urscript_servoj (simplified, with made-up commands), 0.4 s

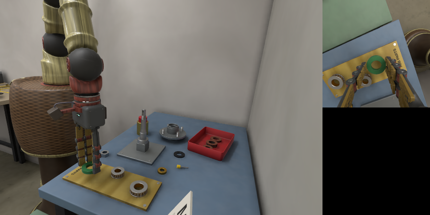R joints 57 27 31 91 0 30 -103, 341 -473 66, 0 0 -100, -73 68 0, 49. Torso joints 288. Base. Camera 522 -939 378, 3 96 -28, 100 -2 6
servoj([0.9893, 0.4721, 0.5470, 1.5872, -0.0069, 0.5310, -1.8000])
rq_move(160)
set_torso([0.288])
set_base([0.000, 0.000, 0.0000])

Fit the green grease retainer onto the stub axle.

servoj([0.9014, 0.3198, 0.4991, 1.6640, -0.0059, 0.6609, -1.7138])
rq_move(178)
set_base([0.000, 0.000, 0.0001])
